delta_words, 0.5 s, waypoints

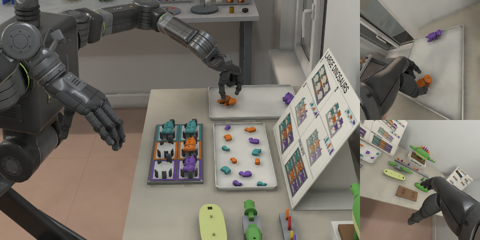R -193 514 946, 0 100 0, 97 0 -25, 96, tips 15 -12 123, 21 106 124, 4 106 125, -13 107 122, -28 104 102. L 139 778 1698, 0 100 0, -80 0 -60, 26, tips 15 -18 125, 15 -75 125, 6 -44 74, -10 -40 66, -21 -39 59. Base. Camera 827, -2 46 89, 100 4 0

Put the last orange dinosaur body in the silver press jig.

R right 0 tipaway 0 L down 16 tipaway 0 close 12t500492500i500508500m500500499r500500498l501500499 B500500500
